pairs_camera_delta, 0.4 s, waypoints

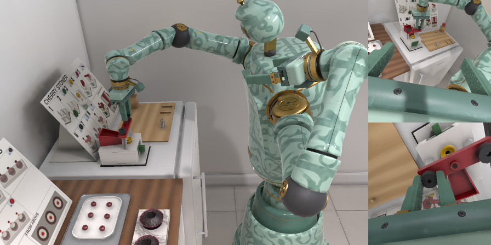R -214 -26 1351, 7 85 52, -29 52 -80, 23. L 200 -128 897, -67 -2 74, 68 -43 59, 110. Base. Camera 831, -7 -85 -53

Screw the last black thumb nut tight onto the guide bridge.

R: position x=+0 y=+3 z=+1 rotation rx=-0.6 ry=-9.5 rz=-5.8 grip=-23 | L: position x=+0 y=+0 z=+0 | base forward=+0 left=+0 turn_left=+0.0
